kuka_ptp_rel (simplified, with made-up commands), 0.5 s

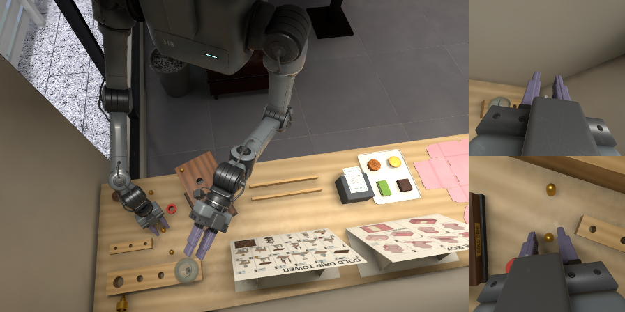R joints 26 6 -37 47 -35 -29 5, 523 -20 45, 25 43 -87, 87 -50 0, 38. L joints -5 6 -6 124 2 -45 46, 570 212 447, 96 -7 -28, 13 -76 63, 26. Torso joints 617. Base. Camera 598 328 1164, -40 -15 -90, -37 93 0

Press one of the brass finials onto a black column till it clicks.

R: PTP_REL {A1 2.72, A2 -2.98, A3 -0.80, A4 -10.21, A5 2.61, A6 5.20, A7 -3.82}
